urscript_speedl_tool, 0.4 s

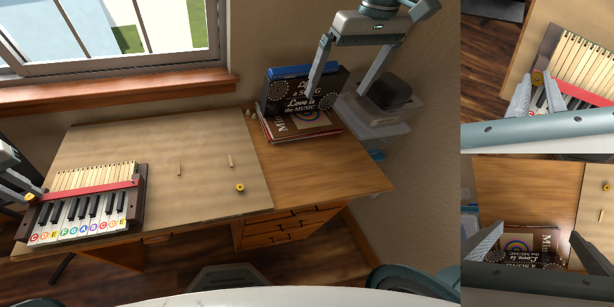R 269 289 422, 0 100 0, -100 0 -8, 128. L -537 477 223, 0 100 0, 74 0 67, 23. Base. Camera 571, 0 79 61, 100 0 0

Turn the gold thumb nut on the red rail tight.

speedl(in_tool([0.000, 0.000, 0.000, 0.00, 0.00, 0.00]), a=5) # right
rq_move(0) # right
speedl(in_tool([-0.001, 0.002, 0.000, -0.01, 0.01, 2.13]), a=5) # left
rq_move(224) # left
set_base([0.000, 0.000, 0.000])
